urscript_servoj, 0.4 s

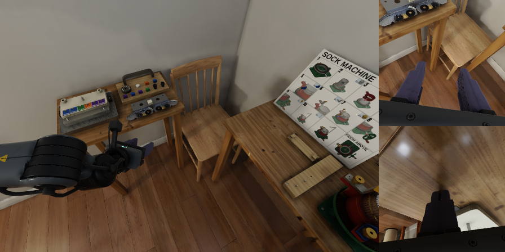R joints -51 130 -37 69 -27 53 -83, 218 -784 33, -40 -2 -91, 4 -100 0, 2. L joints 118 55 -118 137 -56 -37 -27, 494 197 148, 73 -13 -67, -17 -98 0, 50. Torso joints 508. Base. Camera 234 8 624, 60 7 -80, 11 -99 0
servoj([-0.8904, 2.2624, -0.6514, 1.2025, -0.4799, 0.9252, -1.4502]) # right
rq_move(249) # right
servoj([2.0539, 0.9655, -2.0620, 2.3981, -0.9772, -0.6540, -0.4626]) # left
rq_move(120) # left
set_torso([0.508])
set_base([0.000, 0.000, 0.0000])

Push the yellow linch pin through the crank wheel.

servoj([-0.4752, 2.2174, -0.8203, 1.3901, -0.4448, 0.7407, -1.4347]) # right
rq_move(255) # right
set_base([0.000, 0.000, 0.0001])
